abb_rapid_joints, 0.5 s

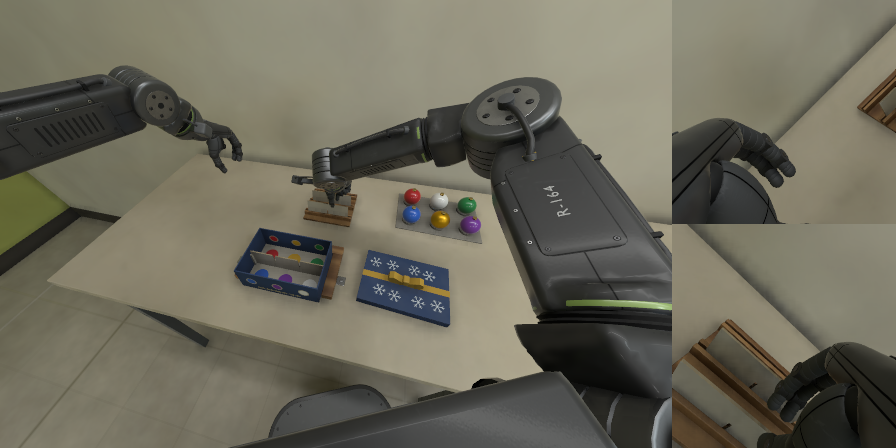R joints 107 17 -127 88 68 -63 104, 613 -97 79, 0 0 -100, 92 -40 0, 17, tips 13 25 105, 20 54 105, 5 54 105, -8 34 55, -18 33 50. L joints 111 38 -108 82 96 -52 17, 638 151 222, 0 -1 -100, -89 46 0, 38, tips 13 -14 104, 20 -64 105, 5 -64 105, -8 -34 56, -18 -33 50. Torso joints 620. Base. Camera 132 -14 527, 65 -12 -75, -18 -98 0
T_ROB_R: MoveAbsJ [107.1,17.4,-126.7,87.8,67.9,-63.0,103.8], vmax, fine, tool0;
T_ROB_R: g_MoveTo 17.1;
T_ROB_R: Set_thumb [13.0,24.6,104.6];
T_ROB_R: Set_index [20.1,54.4,105.4];
T_ROB_R: Set_middle [5.3,54.2,105.3];
T_ROB_R: Set_ring [-8.0,33.7,55.4];
T_ROB_R: Set_little [-17.8,33.1,50.3];
T_ROB_L: MoveAbsJ [110.8,38.1,-107.9,82.0,96.4,-51.6,17.3], vmax, fine, tool0;
T_ROB_L: g_MoveTo 37.8;
T_ROB_L: Set_thumb [12.9,-13.8,104.2];
T_ROB_L: Set_index [19.6,-64.2,105.2];
T_ROB_L: Set_middle [5.3,-64.3,104.9];
T_ROB_L: Set_ring [-8.3,-33.8,55.7];
T_ROB_L: Set_little [-17.6,-32.6,50.3];
Set_torso [619.6];
Set_base [0.0,0.0,0.0];

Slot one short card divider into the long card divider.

T_ROB_R: MoveAbsJ [103.0,17.9,-124.7,86.8,64.0,-63.9,104.4], vmax, fine, tool0;
T_ROB_R: g_MoveTo 0.7;
T_ROB_R: Set_thumb [13.0,32.7,104.3];
T_ROB_R: Set_index [20.1,44.8,105.2];
T_ROB_R: Set_middle [5.3,44.8,105.0];
T_ROB_R: Set_ring [-8.0,33.8,54.9];
T_ROB_R: Set_little [-17.7,33.2,50.3];
T_ROB_L: g_MoveTo 38.1;
T_ROB_L: Set_thumb [13.1,-13.6,104.2];
T_ROB_L: Set_index [19.8,-63.7,105.4];
T_ROB_L: Set_middle [5.2,-63.7,105.3];
T_ROB_L: Set_ring [-8.4,-33.9,56.2];
T_ROB_L: Set_little [-17.3,-32.6,50.4];
